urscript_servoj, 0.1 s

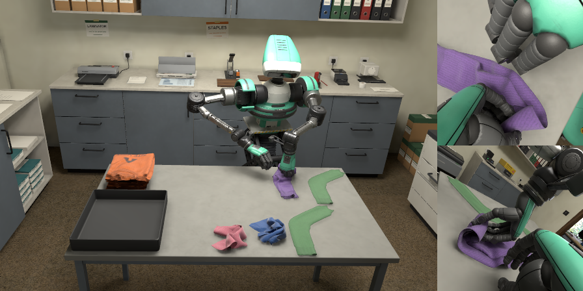R joints 100 87 -113 125 84 -13 -7, 475 -210 55, 29 25 -93, 69 62 38, 20, tips 15 29 124, 21 65 125, 4 65 125, -12 65 121, -28 68 110. L joints 89 -12 -85 43 79 -94 12, 490 -93 32, -50 46 -73, -53 50 68, 12, tips 15 -33 125, 21 -60 125, 4 -60 125, -13 -60 122, -28 -62 110. Torso joints 216. Base. Camera 2064 -936 1012, -86 25 -44, 26 96 3
servoj([1.7471, 1.5124, -1.9646, 2.1735, 1.4613, -0.2299, -0.1252]) # right
rq_move(201) # right
set_thumb([0.015, 0.029, 0.124]) # right
set_index([0.021, 0.065, 0.125]) # right
set_middle([0.004, 0.065, 0.125]) # right
set_ring([-0.012, 0.065, 0.121]) # right
set_little([-0.028, 0.068, 0.110]) # right
servoj([1.5517, -0.2097, -1.4810, 0.7544, 1.3863, -1.6357, 0.2156]) # left
rq_move(223) # left
set_thumb([0.015, -0.033, 0.125]) # left
set_index([0.021, -0.060, 0.125]) # left
set_middle([0.004, -0.060, 0.125]) # left
set_ring([-0.013, -0.060, 0.122]) # left
set_little([-0.028, -0.062, 0.110]) # left
set_torso([0.216])
set_base([0.000, 0.000, 0.0000])

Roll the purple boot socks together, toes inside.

servoj([1.7472, 1.5122, -1.9646, 2.1739, 1.4588, -0.2300, -0.1229]) # right
rq_move(200) # right
set_thumb([0.015, 0.030, 0.124]) # right
set_index([0.021, 0.065, 0.126]) # right
set_ring([-0.012, 0.066, 0.121]) # right
set_little([-0.028, 0.067, 0.109]) # right
servoj([1.5516, -0.2087, -1.4812, 0.7563, 1.3860, -1.6350, 0.2166]) # left
rq_move(225) # left
set_thumb([0.015, -0.034, 0.124]) # left
set_index([0.021, -0.059, 0.125]) # left
set_ring([-0.013, -0.061, 0.122]) # left
set_base([0.000, 0.000, -0.0003])
